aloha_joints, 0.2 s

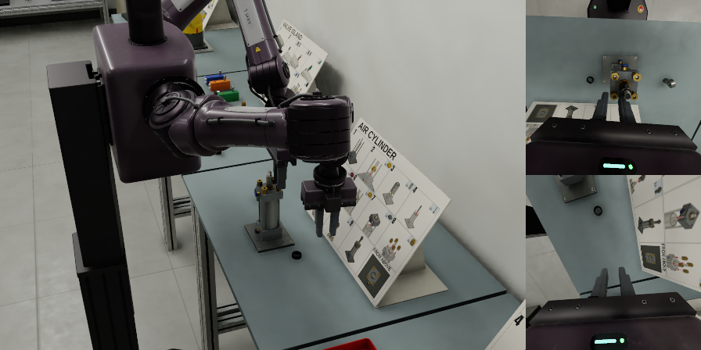R joints 121 57 -131 128 -69 5 76, 371 -239 172, 0 0 -100, 98 -18 0, 19. L joints 136 -8 -132 118 -30 23 -153, 341 -25 179, 0 0 -100, 5 100 0, 18. Torso joints 826. Base. Camera -108 -1211 966, 28 81 -52, 95 -32 0
[2.373, -0.135, -2.296, 2.055, -0.517, 0.393, -2.669, 0.16, 2.114, 0.988, -2.278, 2.236, -1.208, 0.083, 1.335, 0.18, 0.826, 0.000, 0.000, 0.000]

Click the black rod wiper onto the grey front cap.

[2.360, -0.117, -2.276, 2.042, -0.553, 0.401, -2.542, 0.16, 2.113, 0.987, -2.278, 2.235, -1.208, 0.084, 1.334, 0.18, 0.826, 0.000, 0.000, 0.000]
